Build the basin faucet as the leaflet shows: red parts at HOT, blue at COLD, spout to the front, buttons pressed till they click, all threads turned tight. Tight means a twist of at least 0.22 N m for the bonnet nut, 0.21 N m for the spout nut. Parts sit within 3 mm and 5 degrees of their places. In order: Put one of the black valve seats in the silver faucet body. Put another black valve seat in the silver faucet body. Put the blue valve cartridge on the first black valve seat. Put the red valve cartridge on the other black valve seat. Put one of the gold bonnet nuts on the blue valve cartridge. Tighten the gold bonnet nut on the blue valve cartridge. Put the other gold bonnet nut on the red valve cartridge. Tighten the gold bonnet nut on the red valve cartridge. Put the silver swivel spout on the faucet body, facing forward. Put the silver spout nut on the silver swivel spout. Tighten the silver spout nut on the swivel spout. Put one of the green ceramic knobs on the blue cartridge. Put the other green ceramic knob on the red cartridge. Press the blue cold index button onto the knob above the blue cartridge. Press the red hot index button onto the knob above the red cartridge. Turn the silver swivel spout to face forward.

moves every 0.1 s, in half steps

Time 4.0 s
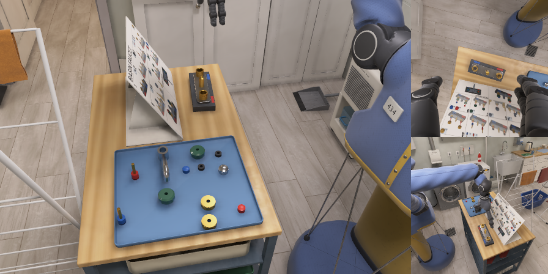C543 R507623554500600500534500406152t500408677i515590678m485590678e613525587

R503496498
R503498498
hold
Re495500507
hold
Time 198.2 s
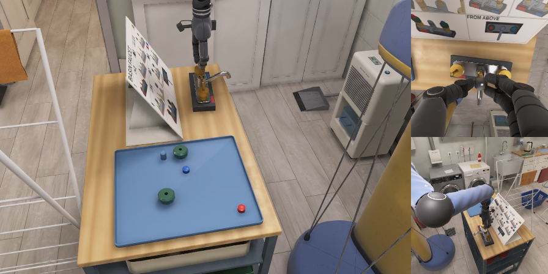C543 R501667538500600500478500598019t500479676i515520678m485520677e566539612

R503520501502472499500
R503516498
R503510498
R503506498498500501500
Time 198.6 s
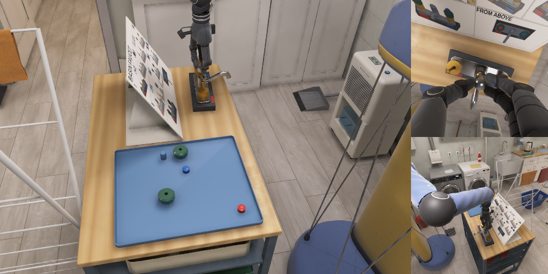C543 R501671539501600501466500594019t500479676i515520678m485520677e565539611

R503504498
R504502500
hold
hold
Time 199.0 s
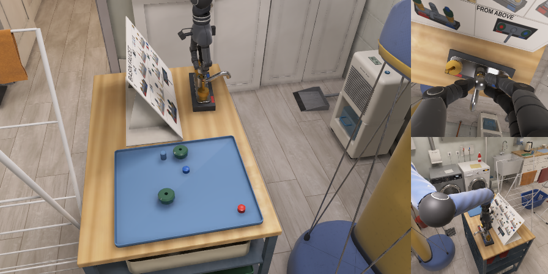C543 R501672539500600500466500594019t500479676i515520678m485520677e565539611

hold
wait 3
R501504497
R500510496
R500512496
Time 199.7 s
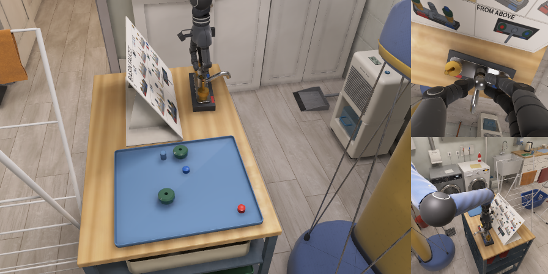C543 R500674538500600500466500594019t500479676i515520678m485520677e564540611

R501510497
R503510498
R504510500
R504506500
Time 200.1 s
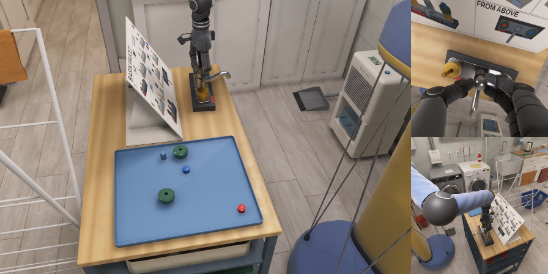C543 R500677538500600500466500594019t500479676i515520678m485520678e563540610

hold
hold
R501498497500518500500t500513495i500489496m500489496
R501498497500542500500t500517493i500486495m500486495
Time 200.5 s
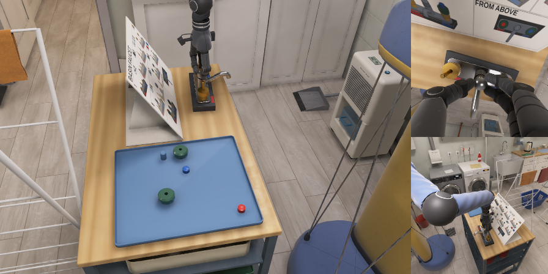C543 R500677538500600500471500596019t500479676i515520678m485520677e563540610

R501498497501566502500t500518493m500485495
R501498497501584502500i500485495
R501498497500590500500t500518493
R502498499500592500500t500517493
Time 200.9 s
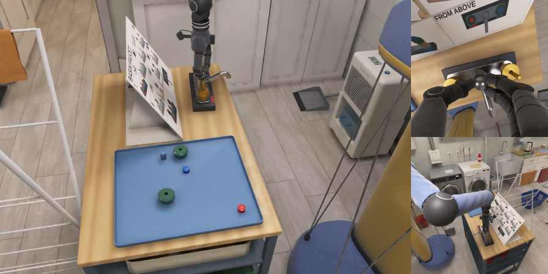C543 R500677538500600500529500596017t500480676i515520677m485520677e562541610

R500498500500594500500e498498501
R502498499498596501500
R502496499501596502500
R502498499501596502500t500516494i500486495m500486495
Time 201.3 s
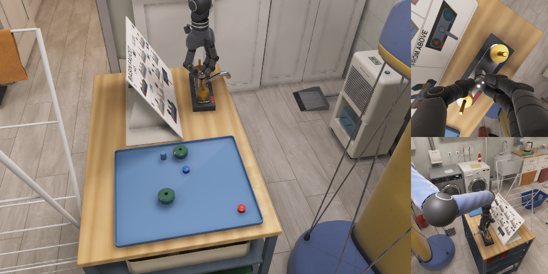C543 R500677539500600500585500553017t500479676i515520677m485520677e563541610

R502498499500596500500
R502498499500596500500e498498501
R502498499500596500500t500515494i500488495m500487495
R502498499501596502500
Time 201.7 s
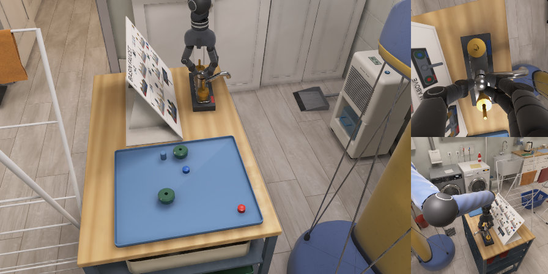C543 R500677539500600500598500483018t500479676i515520677m485520677e563541610

R502498499501598502500
R502498499500596500500
R502498499498594501500
R503498498500592500500t500516493i500487495e498496501
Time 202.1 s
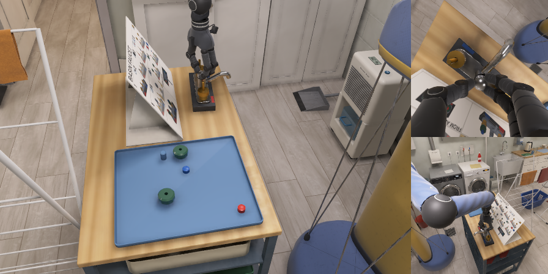C543 R500677540500600500561500421018t500479676i515520677m485520677e564542611

R503498498500592500500
R501498497501592502500
R503496498501592502500t500518493i500486495m500486495
R503498498500592500500t500519492i500485495m500485495
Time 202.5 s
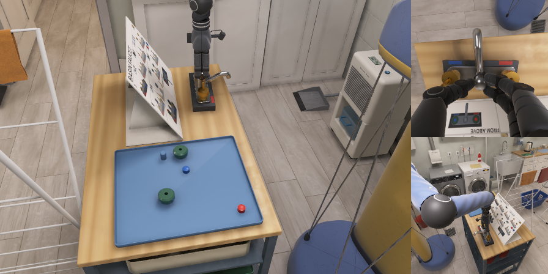C543 R500677540500600500496500400017t500479676i515519677m485519677e564542611

R502498496500592500500
R502496496500592500500i500486495
R502498496500592500500e498498501
R502498496500592500500
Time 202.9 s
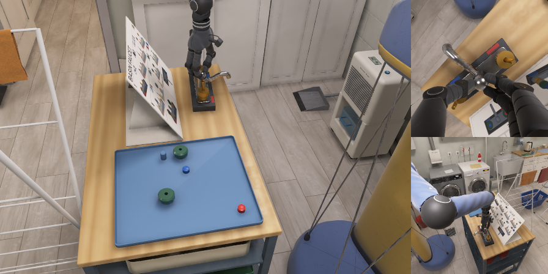C543 R501678539500600500432500427017t500479676i515519677m485519677e564542611

R502496496501594502500
R502498496501592502500t500518493i500487495m500486495
R502498496498592501500
R502498496498592501500e497496499
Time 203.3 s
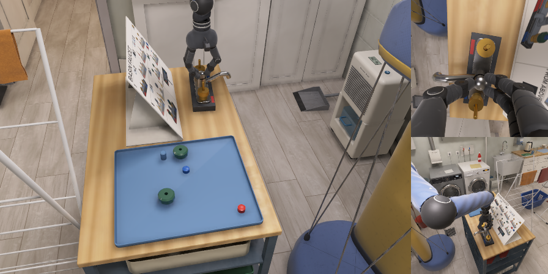C543 R501678539500600500402500480017t500479676i515519677m485519677e565543611

R502498496500592500500
R502496496500572500500
R502496496500532500500
hold
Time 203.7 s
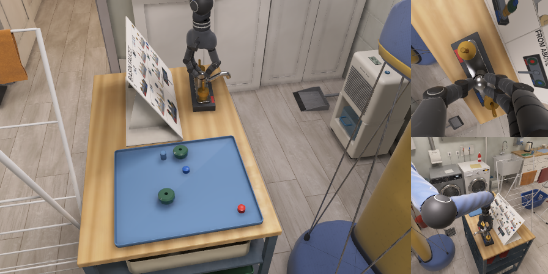C543 R501678539500600500407500538017t500479676i515519677m485519677e564542611

Rt500517493i500488496m500487495
hold
R502498499t500509497i500494498m500493498
Rt500500501i500499500m500499500
R501498497500492500500t500499500i500501500m500501500
R502498499500480500500t500498500i500503500m500503500
